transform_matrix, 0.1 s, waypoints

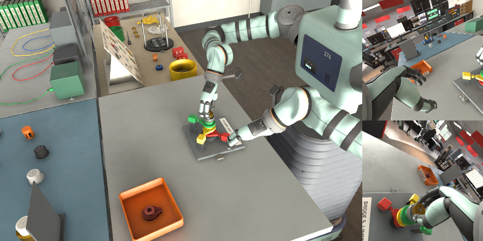R 475 -43 125, -2 -1 -100, 78 63 -2, 22, tips 13 23 104, 21 58 105, 5 58 105. L 463 185 190, 3 -39 -92, -100 -9 0, 48, tips 13 -8 105, 20 -70 106, 5 -70 106. Base. Camera 736 682 754, -16 -74 -65, -96 27 -7
right matrix: -0.631 0.776 -0.015 0.475 0.776 0.631 -0.010 -0.043 0.002 -0.018 -1.000 0.125; gripper: 0.022; thumb: 0.013 0.023 0.104; index: 0.021 0.058 0.105; middle: 0.005 0.058 0.105
left matrix: 0.082 -0.996 0.033 0.463 -0.916 -0.089 -0.391 0.185 0.392 0.001 -0.920 0.190; gripper: 0.048; thumb: 0.013 -0.008 0.105; index: 0.020 -0.070 0.106; middle: 0.005 -0.070 0.106
base: 0.000 0.000 0.000

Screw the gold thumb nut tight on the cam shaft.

right matrix: -0.388 0.921 -0.012 0.475 0.921 0.388 -0.010 -0.043 -0.004 -0.015 -1.000 0.125; gripper: 0.008; thumb: 0.014 0.032 0.102; index: 0.019 0.053 0.104; middle: 0.006 0.053 0.103
left matrix: 0.091 -0.995 0.034 0.463 -0.917 -0.098 -0.388 0.184 0.389 0.004 -0.921 0.190; thumb: 0.013 -0.009 0.105; middle: 0.005 -0.069 0.106
